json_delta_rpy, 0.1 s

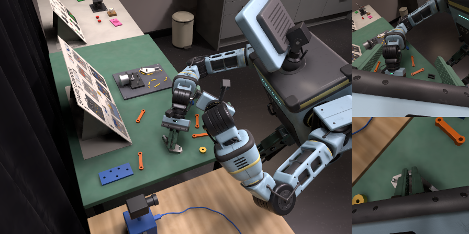R 594 29 30, 34 61 -71, 87 -50 -1, 7. L 465 87 320, -27 -88 -39, -80 43 -41, 110. Base. Camera 767 759 938, -18 -69 -70, -97 24 1

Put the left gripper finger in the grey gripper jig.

{"right": {"position": {"x": 0.0, "y": 0.1, "z": 4.0}, "grip": 0.00}}
